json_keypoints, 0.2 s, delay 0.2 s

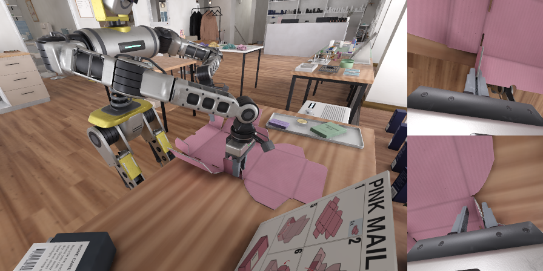R 580 -69 818, 0 0 -100, -9 -100 0, 31. L 346 186 836, 21 -2 -98, -8 -100 0, 2. Base. Camera 726 -516 1231, -45 72 -52, 86 51 -3
{"right": {"points": [579.6, -69.3, 938.4, 581.7, -43.9, 818.4, 577.3, -94.9, 818.4]}, "left": {"points": [320.5, 187.9, 953.2, 345.4, 174.6, 836.0, 347.2, 196.8, 836.0]}, "base": [0.0, 0.0, 0.000]}

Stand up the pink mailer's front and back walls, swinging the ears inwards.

{"right": {"points": [579.6, -69.6, 938.8, 581.5, -47.2, 818.7, 577.5, -92.2, 818.8]}, "left": {"points": [367.5, 184.7, 964.4, 360.5, 172.8, 844.6, 362.6, 197.0, 844.5]}, "base": [-0.1, 0.0, 0.000]}
